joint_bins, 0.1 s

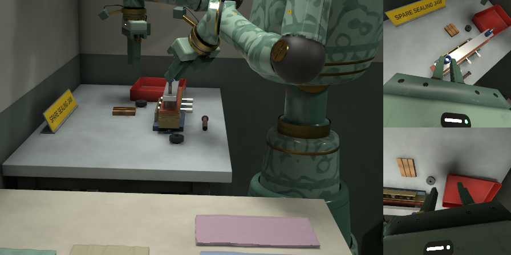R joints 30 34 -32 92 84 -123 -131, 448 -291 918, 1 -1 -100, 35 -94 1, 48. L joints 9 28 -58 125 24 -72 -138, 318 4 937, 50 -50 -70, -71 -70 0, 16. Torso joints 449. Base. Camera 249 1390 1202, 2 -96 -27, -100 -2 3

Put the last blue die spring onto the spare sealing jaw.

128 128 128 128 128 128 128 112 128 128 128 126 127 130 128 0 128 128 128 128
